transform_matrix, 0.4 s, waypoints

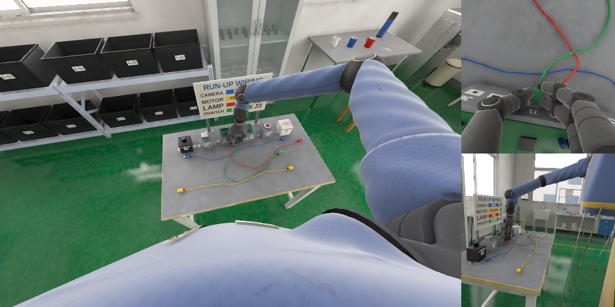R 722 -101 61, -1 7 -100, -33 94 7, 11, tips 0 -19 177, 15 14 177, -15 14 177. Camera 126 -12 883, 53 -4 -85, -9 -100 0
matrix: -0.944 -0.331 -0.014 0.722 -0.331 0.941 0.066 -0.101 -0.008 0.067 -0.998 0.061; gripper: 0.011; thumb: 0.000 -0.019 0.177; index: 0.015 0.014 0.177; middle: -0.015 0.014 0.177

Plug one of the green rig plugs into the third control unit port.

matrix: -0.944 -0.330 -0.012 0.729 -0.330 0.942 0.065 -0.100 -0.010 0.065 -0.998 0.061; gripper: 0.000; thumb: 0.000 -0.007 0.172; index: 0.015 0.006 0.175; middle: -0.015 0.005 0.174
